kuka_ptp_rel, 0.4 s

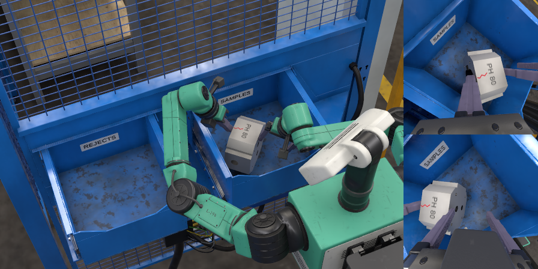R joints 64 29 -74 124 49 -100 125, 461 -14 140, 38 5 -93, -60 -75 -28, 76. L joints 65 31 -48 62 -99 90 -26, 557 94 153, 5 -44 -89, -74 -62 26, 0. Torso joints 861. Camera -568 558 1713, 58 -19 -79, -37 -93 -4

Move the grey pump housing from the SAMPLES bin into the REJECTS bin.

R: PTP_REL {A1 1.06, A2 -0.65, A3 1.30, A4 -0.19, A5 1.62, A6 -1.31, A7 -0.21}
R: GRIP(80.0)
L: PTP_REL {A1 1.36, A2 -0.37, A3 0.11, A4 -0.72, A5 0.21, A6 1.06, A7 0.26}
